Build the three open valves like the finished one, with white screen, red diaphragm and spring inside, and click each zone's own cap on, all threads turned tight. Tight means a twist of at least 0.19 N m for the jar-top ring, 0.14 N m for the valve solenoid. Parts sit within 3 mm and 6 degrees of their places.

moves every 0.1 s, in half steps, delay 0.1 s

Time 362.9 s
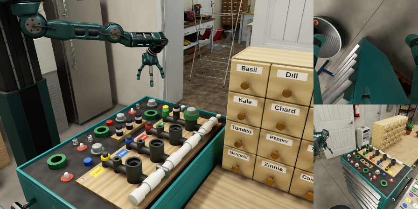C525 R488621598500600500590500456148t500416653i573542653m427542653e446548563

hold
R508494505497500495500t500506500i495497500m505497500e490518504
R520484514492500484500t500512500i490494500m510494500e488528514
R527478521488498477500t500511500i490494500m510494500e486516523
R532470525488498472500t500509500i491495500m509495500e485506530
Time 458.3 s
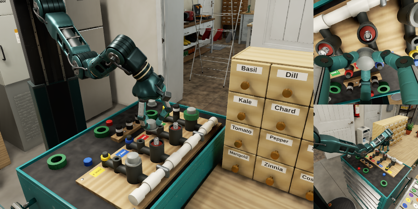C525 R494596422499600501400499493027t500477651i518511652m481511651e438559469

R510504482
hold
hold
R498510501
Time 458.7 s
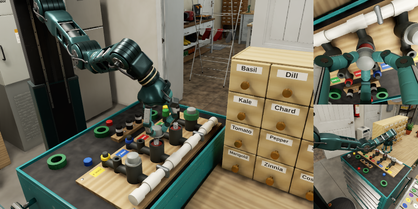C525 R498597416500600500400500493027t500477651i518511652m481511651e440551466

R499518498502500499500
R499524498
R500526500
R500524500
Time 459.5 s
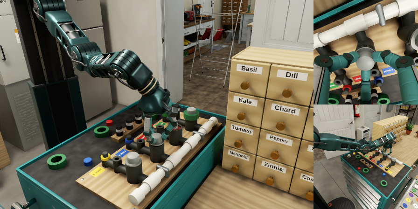C525 R497604416500600501400500493027t500477651i518511652m481511651e439552466

Ri484489491m516489491
Ri484489491m516489491
Ri484489491m516489491
Rt500510496i488492494m512492494
R500500500501502502500t500503499i496497498m504497498
Rt500499500i501500500m499500500
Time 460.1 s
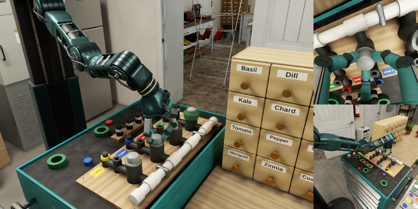C525 R497605416500600501400500493027t500477651i518511652m481511651e439552466

R500500500500502500500t500499500
Rt500498500i501501500m499501500
R500500500t500498500i502501500m498501500
R501494502t500494500i506504500m494503500
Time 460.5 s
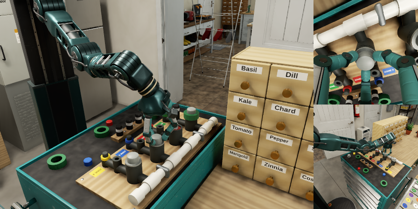C525 R497604416500600501400500494032t500475652i520512652m479512652e439552466

R500468504500498500500t500493500i507504500m494504500
R499442514500494500500t500495500
R498426539500492500500t500498501
R496430566500492500500m498501501
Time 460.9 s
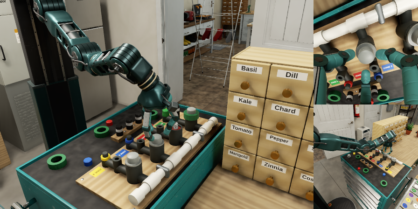C525 R497598417500600501400500493045t500469652i526515652m474515652e439552466

R496448589500494500500
R495470604501494502500
R494490609501494502500t500499500
R493504612501492502500
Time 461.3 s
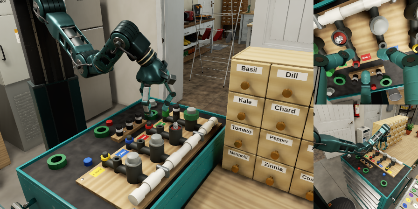C525 R496587435500600500401500488048t500468653i528516652m472516653e440562474

R492516610501492502500
R492522610503494501500
R494526609503494501500
R496530608501492502500
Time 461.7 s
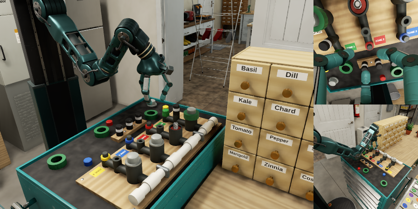C525 R495589458500600500402500482048t500467653i528516652m472516653e439575487

R495534606500492500500
R494536605500494500500
R494538602500494500500
R494540602501494502500
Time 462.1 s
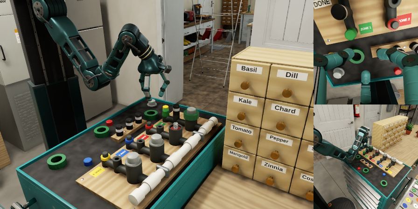C525 R493596481500600500403500477048t500467653i528516652m472516653e435585501

R493542600503494501500
R493544600502492499500
R495548599500492500500
R496548596500494500500
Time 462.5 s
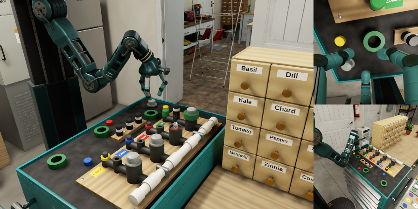C525 R492605503500600500404500472048t500467653i528516652m472516653e429592514

R495546585500494500500
R496540566500494500500
R497524537
R499508510502498499500
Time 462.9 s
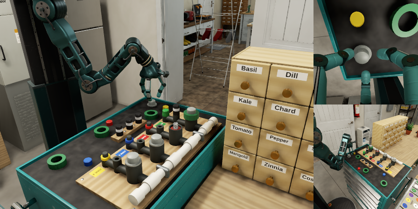C525 R491615521500600499405499468048t500467653i528516652m472516653e422596523

hold
hold
R500516500t500503500i498499501m503498500
R500532500t500505500i497498501m505497500
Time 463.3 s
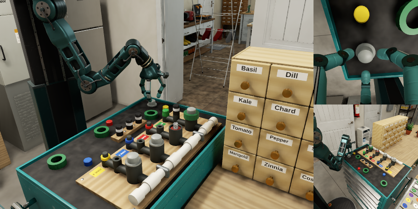C525 R491616522500600500406500467048t500467653i528516652m472516653e421596523

R498530501t500505500i496498500
R500518500t500505500i495497500m505497500
Rt500505500i495497500m505497500
Rt500505500i495497500m505497500
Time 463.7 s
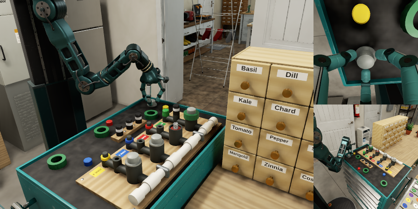C525 R491621522500600500406500467038t500473653i524514653m477514653e418597524

Rt500505500i495497500m505497500
Rt500501500i495497500m501499500
R500496500t500504498i495497497m506497497
R501488497t500510495i488493493m513492493
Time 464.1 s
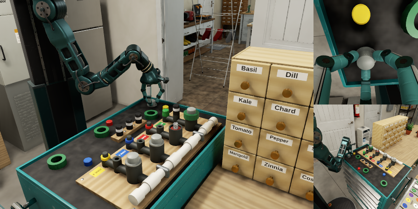C525 R491621522500600500406500467030t500476653i520511654m480512654e418597524

R505470485t500516493i482489489m520489489
R509452469i481489490m520489489
R517444443
R520444422
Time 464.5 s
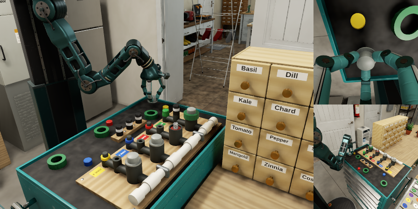C525 R492614518500600500406500467027t500478652i519511652m481511652e422596522

R524450408
R526456404
R526460404
R526464404
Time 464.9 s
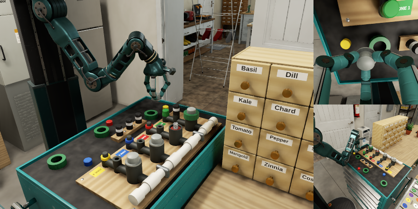C525 R498604498500600500406500467027t500478652i519511652m481511652e433589512

R527466402498502501500
R527470402
R527474399
R527476399
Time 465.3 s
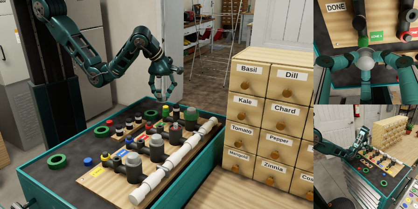C525 R503597477499600500405499468027t500478652i519511652m481511652e441580500

R527480399
R527484399
R526490397
R527498402499502498500
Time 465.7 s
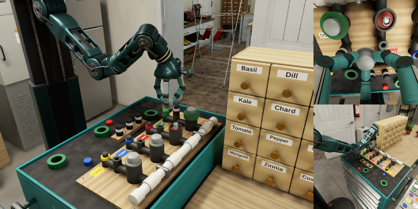C525 R509593455499600500405499468027t500478652i519511652m481511652e446568487

R521516419
R516528441
R509522469
R504508491
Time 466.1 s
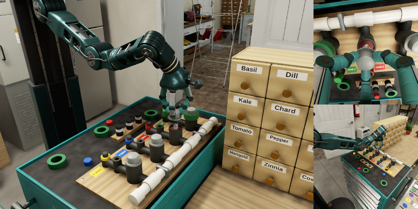C525 R513596440499600500405499469027t500478652i519511652m481511652e449555477

hold
hold
hold
R500508500
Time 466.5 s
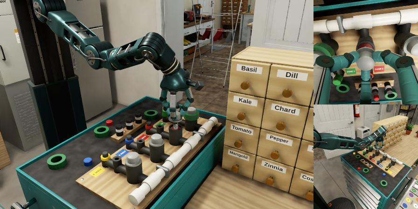C525 R514597439500600500405500469027t500478652i519511652m481511652e449554476

R502518499502500499500
R500524500
R500524500
R500522500
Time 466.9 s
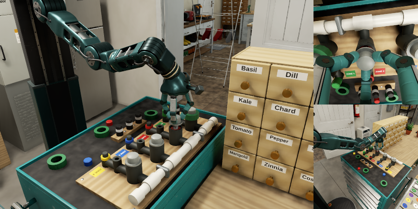C525 R514601439500600500405500469027t500478652i519511652m481511652e448555476

R500518500
R500514500
R500508500
hold
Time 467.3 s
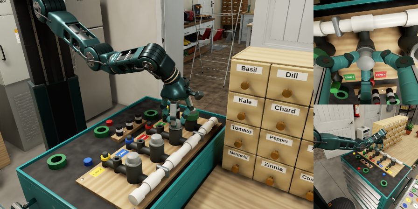C525 R514604439500600500405500469027t500478652i519511652m481511652e448556477

R500500500
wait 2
Rt500508497i491495496m510494496
R500500500500502500500t500501500i499500500m501500500
Rt500499500i501500500m499500500
Rt500498500i501501500m499501500
R500500500t500498499i501501499m499501499
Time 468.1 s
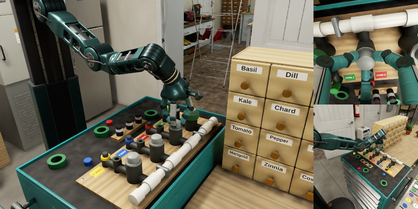C525 R514604439500600500405500470031t500476653i520512652m480512653e448556477

R498494501t500498500i502501500m498501500
R497470507500498500500t500492500i508504500m492505500
R491448520t500487500i512507500m488507500
R481448549500496500500t500483500i515509500m485509500
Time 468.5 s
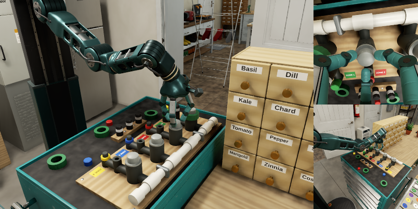C525 R513600440500600500405501469041t500471652i524514652m475514653e448556477

R468462578t500487500i512507500m488507500
R460486592501496502500
R459506598501496502500
R459524598501496502500
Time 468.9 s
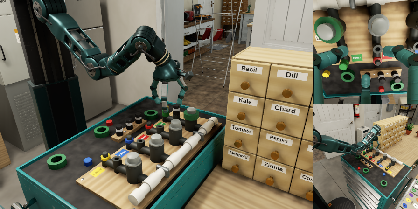C525 R507594456501600500406501466071t500456652i538522652m462522653e445567484

R460532595501496502500
R460540592501496502500
R461544589501496502500
R464552587501496502500
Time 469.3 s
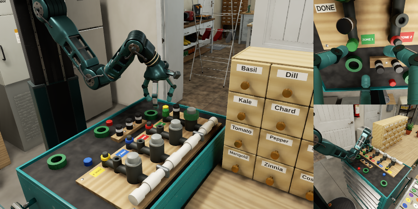C525 R498601476501600500407500464072t500456652i538522652m461522652e438581497

R466556582501496502500
R473558563500496500500
R480554545500496500500
R490534525
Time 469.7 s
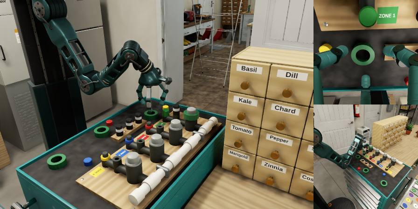C525 R491613492500600499408500461072t500456652i538522652m461522652e427591509

hold
hold
hold
R500522500t500505500i496498500m504497500
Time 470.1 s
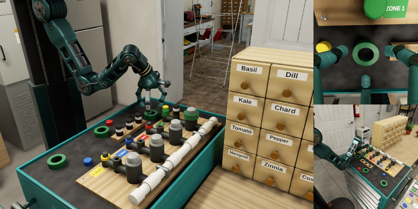C525 R491616494500600500408500460072t500456652i538522652m461522652e424594511

R500544500
R500542500t500505500i496498500
R499524498t500505500i496498500m504497500
R500510500t500505500i496498500m504497500
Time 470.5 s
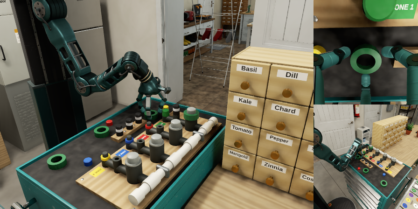C525 R491623494500600500408500460063t500461652i535520652m465520653e422595513

Rt500505500i496498500m505497500
R500500500t500505500i496498500m505497500
Rt500501500i496498500m501500500
R500494500t500504499i495497499m505497498
R500486500t500510497i488493496m513493495
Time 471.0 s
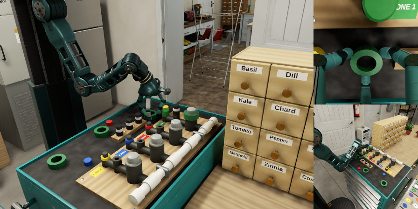C525 R491623494500600500408500460055t500465653i532518653m469518653e421595513

R501464495t500516495i482489493m520489492
R506444487502498499500t500516494i481489492m520489492
R513426468m519489493
R523422449t500515495
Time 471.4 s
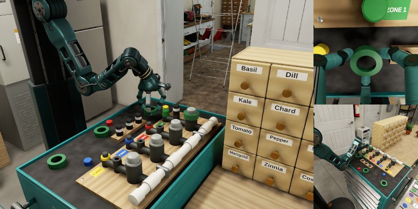C525 R491616493501600500408501460052t500467652i530517652m470517652e424593511

R530430430
R533444419
R536456410
R539466406
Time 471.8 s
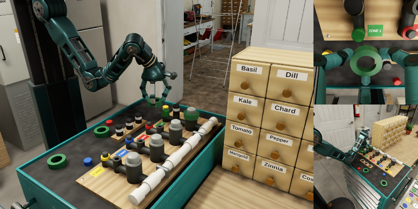C525 R497602479500600501409501460052t500467652i530517652m470517652e436584500

R540476405
R540482405
R541488402498498501500
R539494403
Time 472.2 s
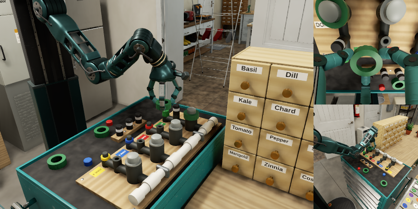C525 R505596459500600501409500459052t500467652i530517652m470517652e444570487

R537504414
R529510433
R517508462498500497500
hold
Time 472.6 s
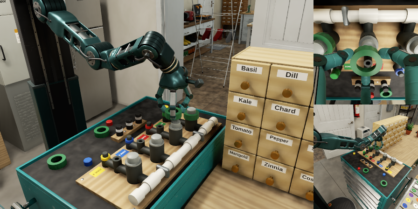C525 R513596441499600501409499459052t500467652i530517652m470517652e449553476

hold
R501500502
hold
hold
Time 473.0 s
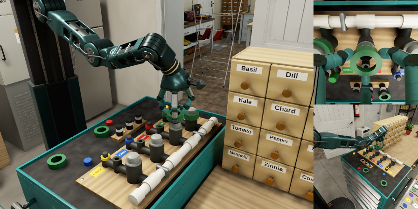C525 R514597439500600500409500459052t500467652i530517652m470517652e449551475

R500508500
R501516502499500498500
R501526502
R501532502
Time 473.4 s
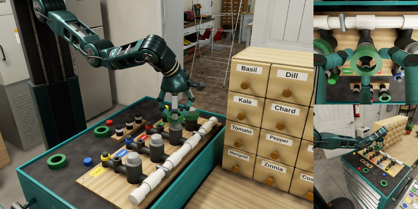C525 R514598439501600500409501459052t500467652i530517652m470517652e449552475

R500530500
R500526500
R500520500
R500514500500508500500
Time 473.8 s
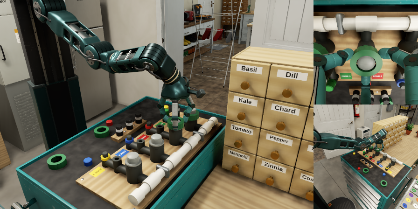C525 R514605439501600500409501459052t500467652i530517652m470517652e448554476

R500508500500544500500
R500502500498584501500
R500502500498604501500
R502502499499602498500
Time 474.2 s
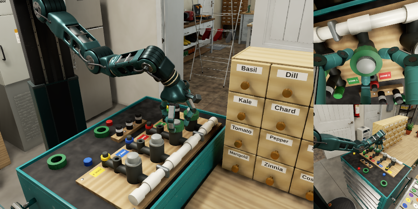C525 R514606439500600499401500488052t500467652i530517652m470517652e447560480

R502502499499566498500
hold
R502500499500504500500
hold
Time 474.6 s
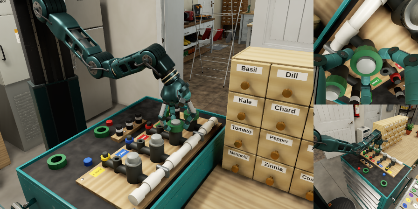C525 R514606439501600499407501537052t500467652i530517652m470517652e447566485

Rt500511496i486492495m514491495
R500502500498502501500t500504499i495497499m505497499
Rt500499500i501500500m499500500
R500502500500502500500t500499500
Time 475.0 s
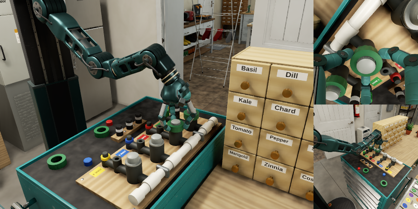C525 R514606439501600499407501537053t500466652i530517652m470517652e447566485

R497502499t500498500i501501500m499501500
R484504505503500501500t500498500i501501500m498501500
R467508508503498501500t500494500i505503500m495503500
R459508490t500492500i506503500m494504500
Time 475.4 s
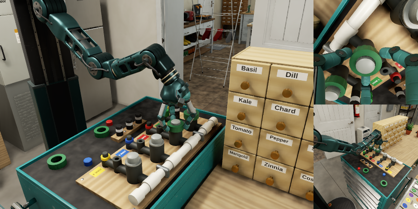C525 R513607439501600499407501538058t500462652i532518652m468518652e446567485

R458508469
R478502460
R508500467t500505499
R536498490
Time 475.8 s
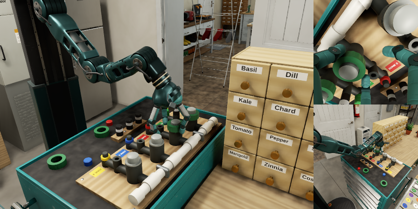C525 R507608435500600500407500537073t500452653i537521652m462522652e442569483

R552500513t500502500
R566498512i501501500
R566500500m507496500
R547500504m508496500
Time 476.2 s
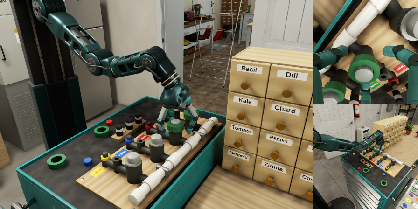C525 R516608435500600501407500537076t500455652i538522652m456525653e448560482

R521500522m508496499
R489498535m502499500
R464498541m499500500
R460500553
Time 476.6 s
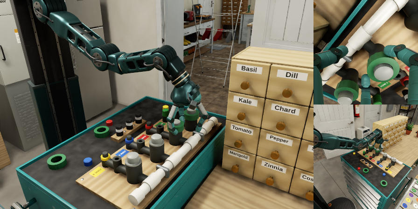C525 R521608438500600499407501537073t500456652i541524652m464521652e451559484

R468500559i494497500
R472500538i493496500
R469502507i492496500
R475502471i497498500
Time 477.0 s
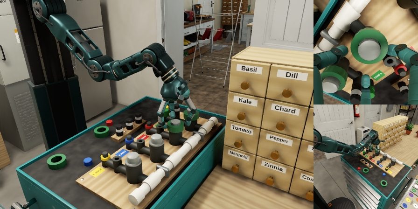C525 R513607448501600499407501537073t500456652i540523652m462522652e445571490

R483500449i501500500
R474500438
R465500442t500506500
R479500454t500508499
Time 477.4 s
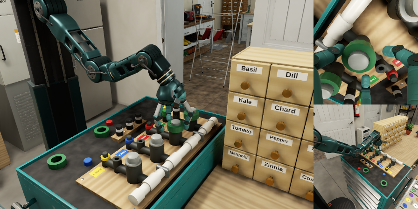C525 R510608440501600500407501537075t500450653i538522652m462522652e443570486

R506500468t500508499
R536498494t500502500
R553500514t500499500
R567498510
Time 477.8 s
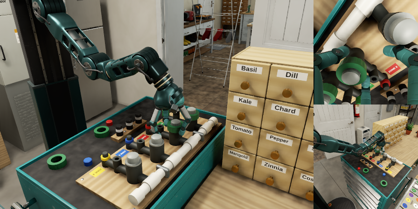C525 R509608433500600500407500537073t500458652i538522652m459524653e444565481

R567500499
R547500504m508496499
R521500522m508496499
R487500536m502499500
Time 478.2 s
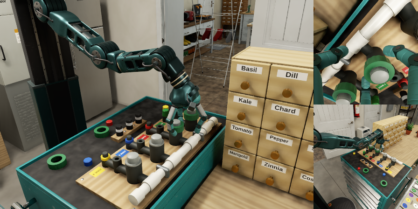C525 R522608435500600500407500537073t500456652i538522652m460523653e452555481

R462498542
R460500553m498501500
R469500556i494497499
R472500538i493496499
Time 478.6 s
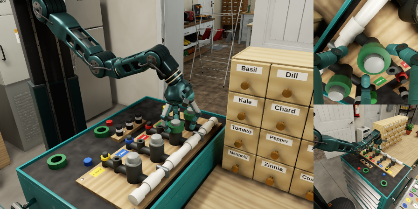C525 R516608443501600499407501537075t500456652i544525653m463522652e447567487

R470500509i493496499
R476500472i498499500
R482500448
R474502438t500502500i501501500
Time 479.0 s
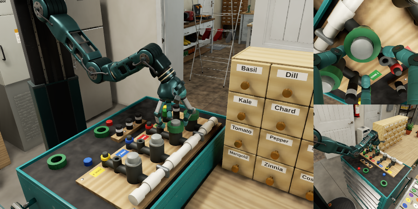C525 R511607446501600500407501537072t500454652i537521652m462522652e444572489

R465502442t500505500
R479500454t500508499
R506498468t500508499
R536498494t500502500
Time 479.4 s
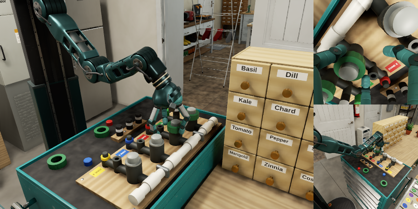C525 R507608434500600500407500537073t500455653i538522652m462522652e442568483

R553502514t500499500
R566500512m503498500
R564500498m506496500
R547500504m508496500
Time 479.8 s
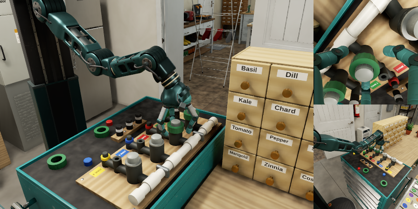C525 R516608435500600501407500537076t500457652i538522652m456525652e448560482

R521500522m508495500
R487500536m503498500
R463498535m499500500
R458500519i498499500
